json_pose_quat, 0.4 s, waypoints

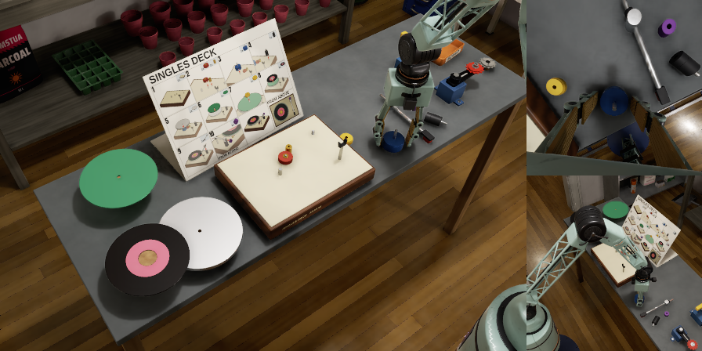R 689 -203 34, -1 0 -100, -61 -79 0, 82. Camera 0 806 1207, 52 -38 -76, -58 -81 1
{"arm": {"position": [0.689, -0.203, 0.034], "rotation": [0.000, -0.947, 0.321, 0.004], "gripper": 0.082}}

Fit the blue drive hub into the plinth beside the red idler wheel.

{"arm": {"position": [0.689, -0.203, 0.032], "rotation": [-0.001, -0.947, 0.321, -0.001], "gripper": 0.060}}
